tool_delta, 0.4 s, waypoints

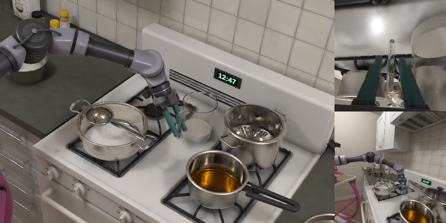R 126 1138 1349, 46 79 -41, 70 -5 71, 29. Camera 1203, 4 62 79, 100 -7 0

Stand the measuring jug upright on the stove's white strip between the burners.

R500492418
